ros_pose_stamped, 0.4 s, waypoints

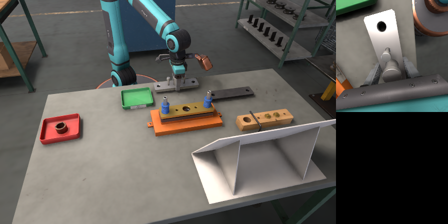R 393 363 25, 0 0 -100, -96 -29 0, 58. Camera 1274 381 668, -72 -5 -69, -8 100 1
pose: {position: {x: 0.3932, y: 0.3634, z: 0.0253}, orientation: {x: 0.802, y: -0.597, z: 0.000, w: 0.002}}
gripper: {position: 0.0579}

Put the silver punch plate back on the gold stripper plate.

pose: {position: {x: 0.3950, y: 0.3644, z: 0.0779}, orientation: {x: 0.802, y: -0.597, z: 0.001, w: 0.000}}
gripper: {position: 0.0479}
